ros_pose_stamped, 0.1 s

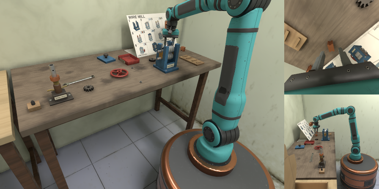R 721 94 874, 12 -2 -99, 17 98 0, 44. Base. Camera -460 533 1257, 81 -18 -55, -18 -98 4
pose: {position: {x: 0.7214, y: 0.0944, z: 0.8735}, orientation: {x: 0.087, y: 0.994, z: -0.007, w: 0.062}}
gripper: {position: 0.0443}
base: {forward: 0.0000, left: 0.0000, turn_left: 0.000}

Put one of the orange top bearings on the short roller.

pose: {position: {x: 0.7220, y: 0.0937, z: 0.8634}, orientation: {x: 0.087, y: 0.994, z: -0.007, w: 0.062}}
